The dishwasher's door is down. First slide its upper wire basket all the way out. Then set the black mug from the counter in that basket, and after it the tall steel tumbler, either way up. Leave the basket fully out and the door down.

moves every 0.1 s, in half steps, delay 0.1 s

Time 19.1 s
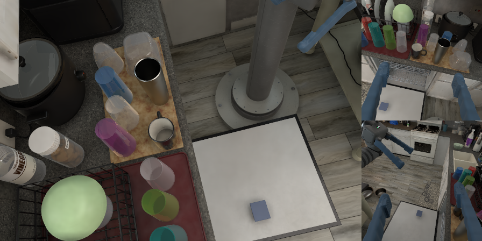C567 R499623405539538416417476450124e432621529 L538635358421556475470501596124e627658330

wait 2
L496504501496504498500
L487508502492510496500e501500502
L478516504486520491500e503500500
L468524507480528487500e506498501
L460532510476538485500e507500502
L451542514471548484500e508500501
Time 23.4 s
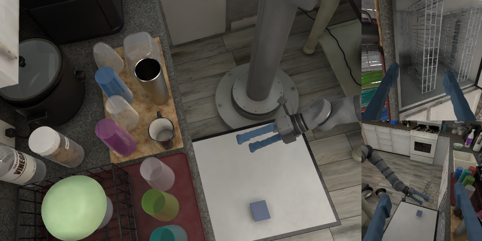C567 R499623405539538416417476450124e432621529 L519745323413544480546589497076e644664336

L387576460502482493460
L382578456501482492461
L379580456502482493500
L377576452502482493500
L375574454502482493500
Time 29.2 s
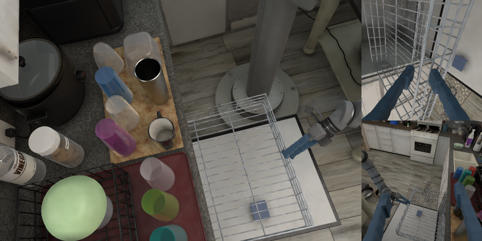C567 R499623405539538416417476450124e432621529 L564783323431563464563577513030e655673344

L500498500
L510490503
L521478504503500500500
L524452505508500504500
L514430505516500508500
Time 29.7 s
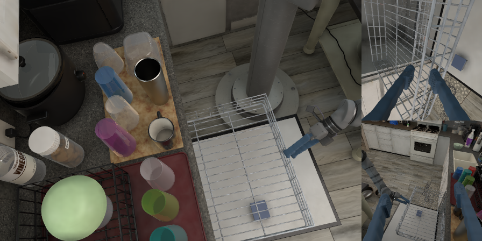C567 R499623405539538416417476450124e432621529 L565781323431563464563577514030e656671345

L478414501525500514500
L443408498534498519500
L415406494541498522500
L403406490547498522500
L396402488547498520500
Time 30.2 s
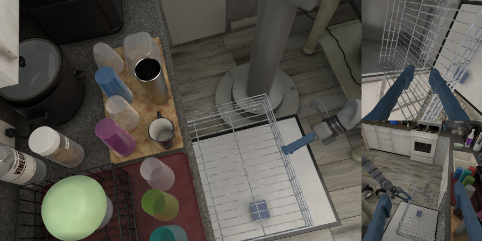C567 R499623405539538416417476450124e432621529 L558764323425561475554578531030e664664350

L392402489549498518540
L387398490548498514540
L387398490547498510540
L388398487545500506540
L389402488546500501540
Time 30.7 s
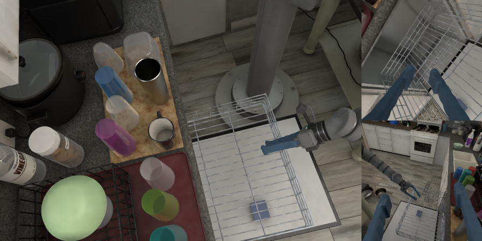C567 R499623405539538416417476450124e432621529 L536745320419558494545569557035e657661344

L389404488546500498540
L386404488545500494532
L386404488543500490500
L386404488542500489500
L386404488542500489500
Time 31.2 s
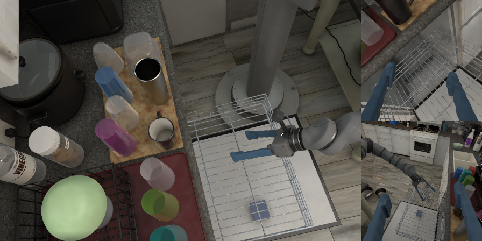C567 R499623405539538416417476450124e432621529 L514726318420559512547547575102e639652334

L386404488543502488500
L385404486543502488500
L386404488543502488500
L390408490540500487500
L398414491537500490500
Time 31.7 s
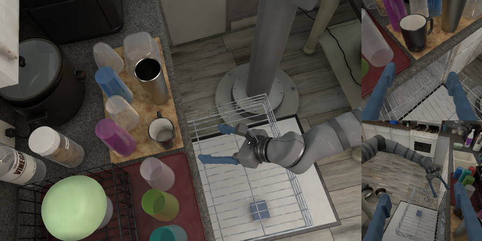C567 R499623405539538416417476450124e432621529 L489705314427559533551515585102e609644327

L417430492531500492500
L438448494524500495500e415488506
L462468496
hold
hold
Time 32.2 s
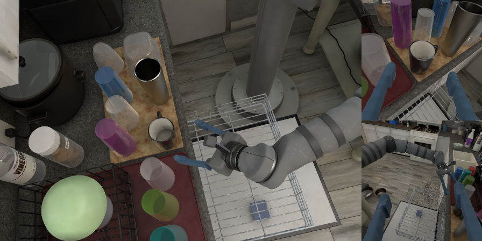C567 R499623405539538416417476450124e432621529 L477695313429557542551500586102e594642328

hold
hold
L492510506
L480520513
L458536527
L438548537
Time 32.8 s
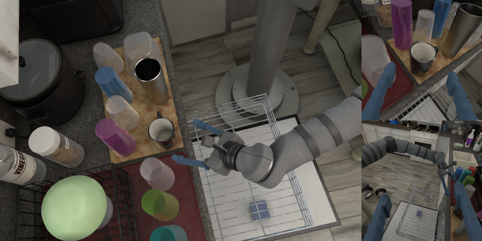C567 R499623405539538416417476450124e432621529 L476696314429556542551500586102e592642328

L423560548
L417564550500500500500
L425562546
L434554539
L447542532
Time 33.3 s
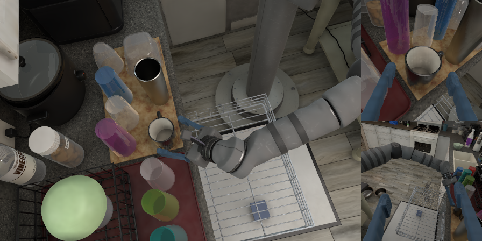C567 R499623405539538416417476450124e432621529 L462707322429557543551500586102e580649330

L459532526
L475520516
L488512507
hold
L498502501500500500460
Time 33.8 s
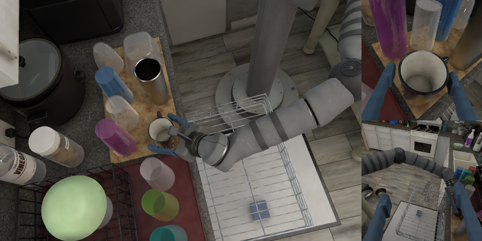C567 R499623405539538416417476450124e432621529 L454713327429557542551500586102e574653331

L500500500500500500460
L500500500500500500460
L500500500500500500460
L500500500500500500460
L500500500500500500490
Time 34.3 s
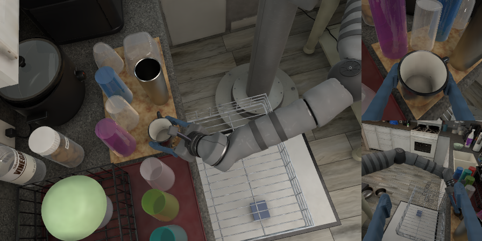C567 R499623405539538416417476450124e432621529 L454714327429556542551500586080e573653332

L500498500500500500490
L503492500500500500490
L504482502
L507466502e510470497
L508456501
L510456500
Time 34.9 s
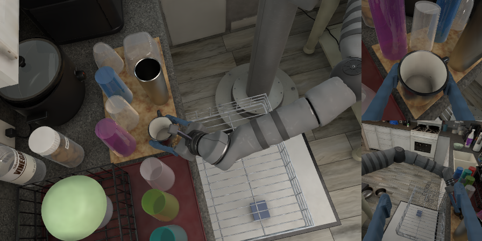C567 R499623405539538416417476450124e432621529 L455710327429557542551500586079e575650331

L508462501
L507474500
hold
hold
hold
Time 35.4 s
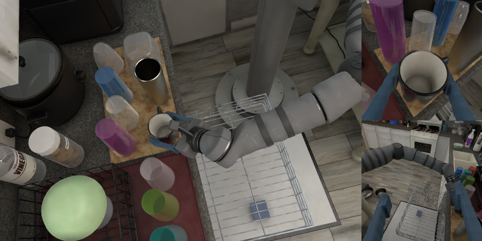C567 R499623405539538416417476450124e432621529 L456705327429557542551500586079e577647331

hold
L516498495500496500500
L533500488500492500500
L567498472500486500500
L594498462500480500500
L620498453500474500500
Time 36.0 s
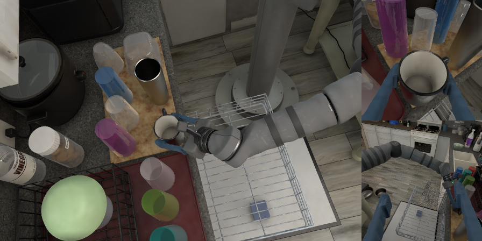C567 R499623405539538416417476450124e432621529 L462705325427557538547500588079e582646329

L633498450500472500500e647472490
L639500446500470500500e650474500
L639506446503470500500e644480509
L634526449503468500500e634496515
L622552453502468499500e618514517
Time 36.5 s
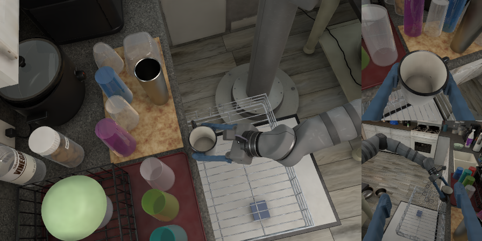C567 R499623405539538416417476450124e432621529 L488706314421556522527501596079e611641328

L595586464502468499500e587536512
L567614472500472500500e552556506
L538636484500476500500
L518646491500480500500
L509650496500480500500
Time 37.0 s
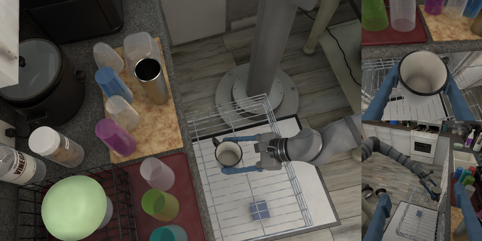C567 R499623405539538416417476450124e432621529 L504728308418556506507500600079e627652330

L503652498500482500500
L502652499500482500500
L502652499500482500500
L502652499500482500500
L502652499500482500500
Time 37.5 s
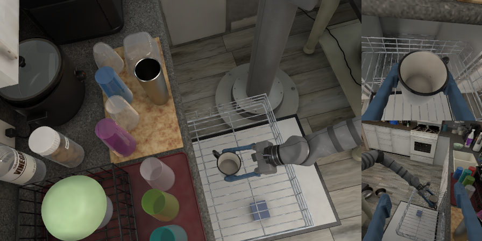C567 R499623405539538416417476450124e432621529 L504756308418557497496499600079e625670330

L502644499500482500500
L502632499500484500500
L503606500500488500500
L501582502498492501500
L500558500
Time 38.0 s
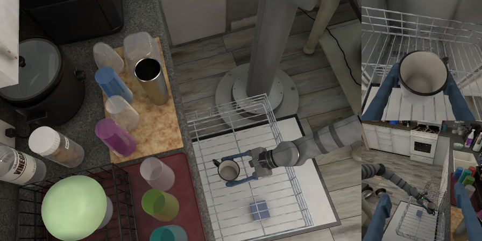C567 R499623405539538416417476450124e432621529 L505782307418557489486499599079e621694337

L500544500
L500528500
hold
hold
hold
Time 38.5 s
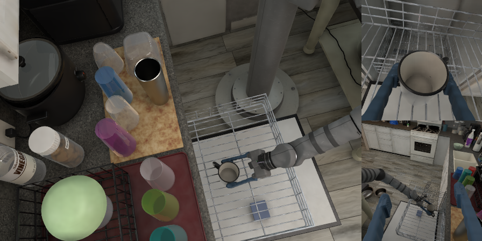C567 R499623405539538416417476450124e432621529 L505789307418556487485500599079e620703342

hold
L498502501500500500523
hold
hold
hold
hold
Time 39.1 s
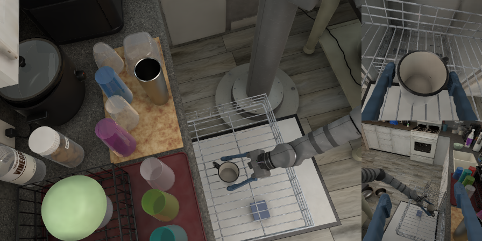C567 R499623405539538416417476450124e432621529 L504789307418556487485500599103e619703342

hold
L506492501
L511480502
L524456502
L538428507
L546400511
L544380519
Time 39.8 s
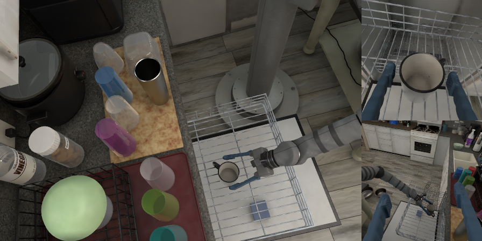C567 R499623405539538416417476450124e432621529 L507784308418556487484500599103e624697340

L525374534
L498374551502502499500
L472378566502504499500
L457382572e472384469
L451386574502504499500e462392476
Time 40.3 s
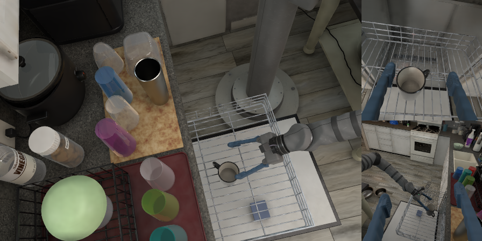C567 R499623405539538416417476450124e432621529 L510759315418556487485500599103e630673333

L449388576502504499500
L448388577500504497505
L448386577500504497500
L448386577
L446386578500504500500
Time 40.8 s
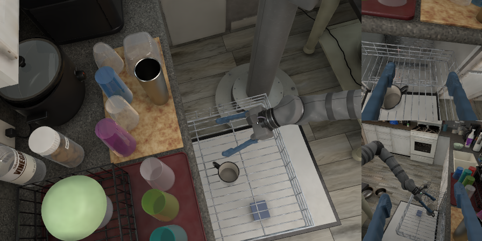C567 R499623405539538416417476450124e432621529 L500736330418557489487500599103e622652328

L446386578500504500500e448410504
L445386576499504498500e447412510
L445386576500504497500e442406516
L445386576500504497500e438398524
L446386578500504500500e436392531
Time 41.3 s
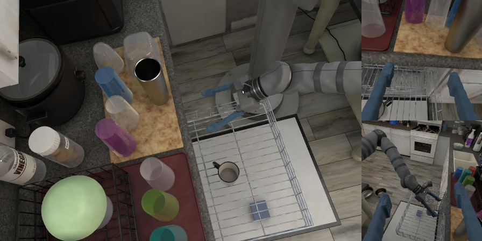C567 R499623405539538416417476450124e432621529 L489713345418557491489500599108e611634329

L446386578500504500500e436388541
L446388575500504500500
L448394574
L455408564500504500500
L464428549
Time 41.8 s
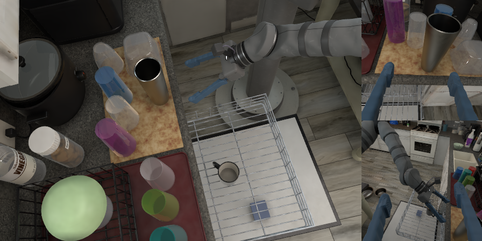C567 R499623405539538416417476450124e432621529 L478691360418557493491500600108e599612337

L477452532
hold
hold
hold
L500498500
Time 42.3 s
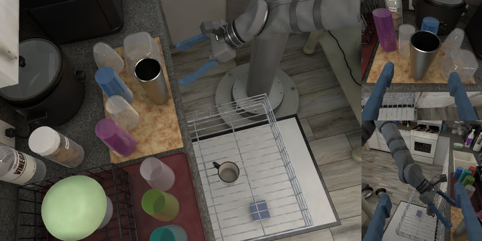C567 R499623405539538416417476450124e432621529 L474681367418557494493500600108e594602343

hold
hold
L489508498
L474518499
L448536497
L428550494
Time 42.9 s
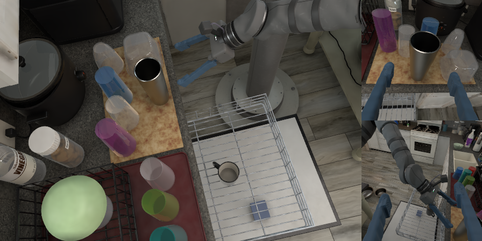C567 R499623405539538416417476450124e432621529 L472682367418557494493500600108e592603343

L412562493
L405566494
L411562494
L422554496
L438542497
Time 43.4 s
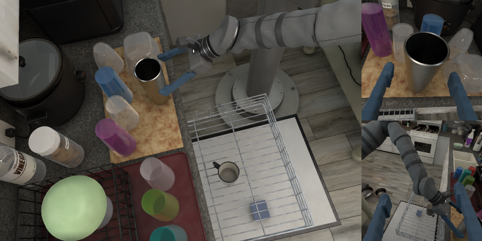C567 R499623405539538416417476450124e432621529 L456693365418558494493500600108e575613342

L453532498
L472520499
hold
L494504499
L498502501500500500460
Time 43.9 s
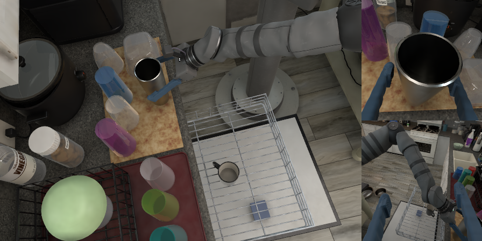C567 R499623405539538416417476450124e432621529 L447699365418557494493500600108e567619342

L500502500500500500460
L500500500500500500460
hold
L500500500500500500460
L500500500500500500460
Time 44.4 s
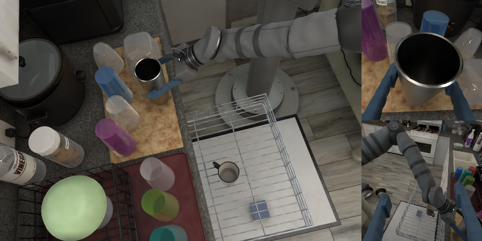C567 R499623405539538416417476450124e432621529 L447700365418557494493500600078e566619342

L500498500500500500490
L503492500500500500490
L504482502500500500490
L507468502
L508456501
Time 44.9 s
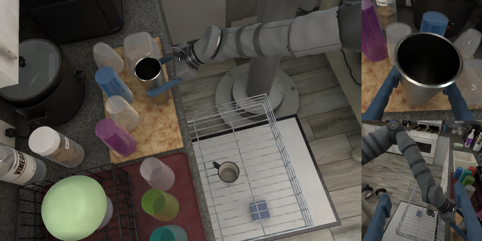C567 R499623405539538416417476450124e432621529 L447698365418557494493500600077e567618342

L510456500
L508462501
L506476501
hold
hold
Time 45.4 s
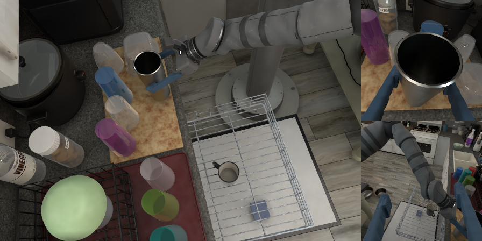C567 R499623405539538416417476450124e432621529 L449692365418557494493500600077e569611345

hold
hold
L515498496
L534498489
L567498480
L594500472
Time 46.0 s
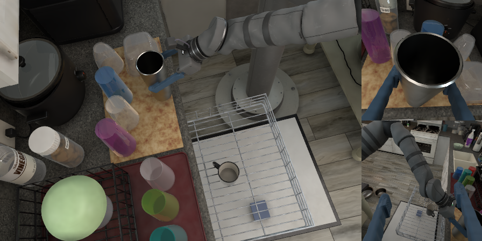C567 R499623405539538416417476450124e432621529 L452691364418557494493500600077e571611344

L616500465
L631500462
L637504460
L640514460e649520478
L630538463e642554473
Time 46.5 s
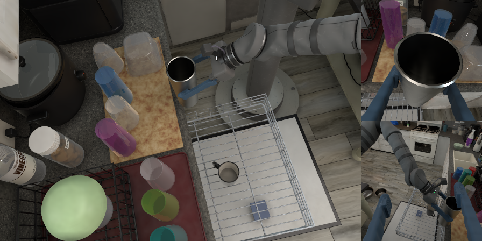C567 R499623405539538416417476450124e432621529 L475691357418557494493500600077e594612338

L613566468e631598464
L585598476e597632460
L555624484e560642463
L531638492e524640469
L515644496e502636476
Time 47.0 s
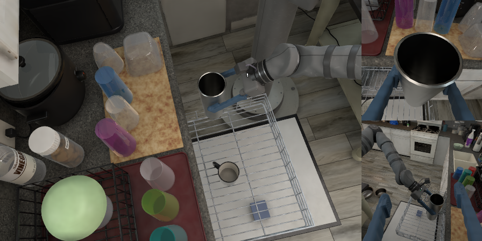C567 R499623405539538416417476450124e432621529 L494708352418557494493500600077e617630331

L507648500e492632483
L504648499e487628490
L503648500e486626498
L501648502e486624505
L501648502e488622511
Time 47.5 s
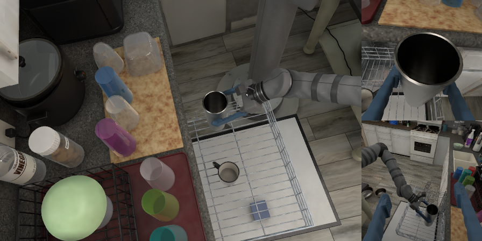C567 R499623405539538416417476450124e432621529 L495737351418557494493500600077e616656327

L501648502
L501638502
L501626502
L501600502
L501576502
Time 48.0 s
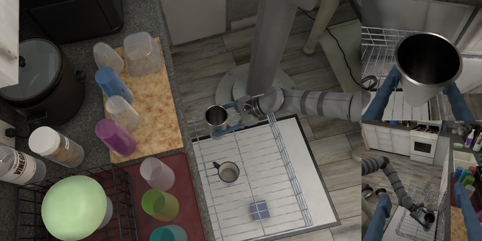C567 R499623405539538416417476450124e432621529 L495767351418557494493500600077e614683331

L500556500
L500542500
L500528500
hold
L500504500
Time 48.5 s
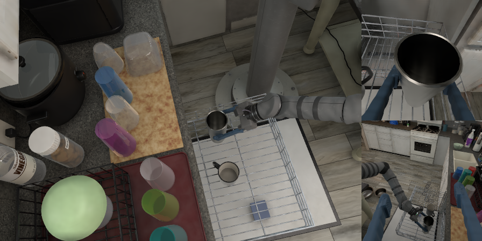C567 R499623405539538416417476450124e432621529 L495775351418557494493500600077e613689334

hold
hold
L500502500500500500531
hold
hold
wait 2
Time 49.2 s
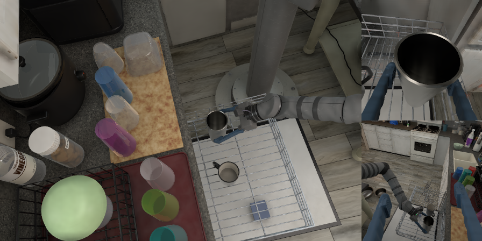C567 R499623405539538416417476450124e432621529 L495775351418557494493500600108e613690334

hold
L506492501
L514480502
L531458502
L552432503
L570410503
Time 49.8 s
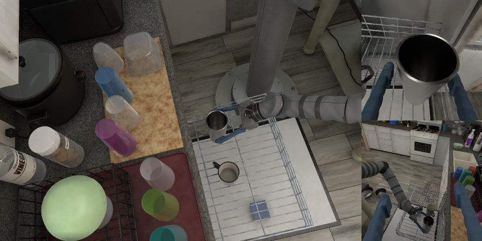C567 R499623405539538416417476450124e432621529 L497773352418557494493500600108e615687333

L582396506
L586388508
L586388508
L575402506
L559424506
